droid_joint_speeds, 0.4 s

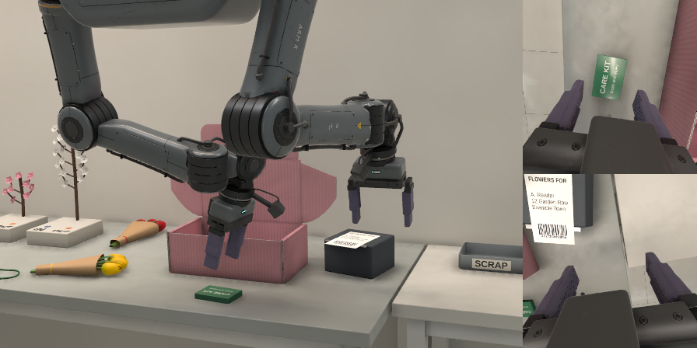R joints -27 -9 15 120 -14 -80 -4, 305 -289 154, 20 0 -98, 1 -100 0, 94. L joints 12 8 -96 89 63 -103 115, 166 1 87, 3 27 -96, 99 -10 0, 70. Torso joints 700. Base. Camera -1055 -613 486, 91 39 -17, 39 -92 -3

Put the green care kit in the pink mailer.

[0.00, 0.00, 0.00, 0.00, 0.00, 0.00, 0.00, 0.00, -0.35, -0.08, 0.41, -0.33, -0.09, 0.44, -0.25, 0.26, 0.000, 0.000, 0.000, 0.000]
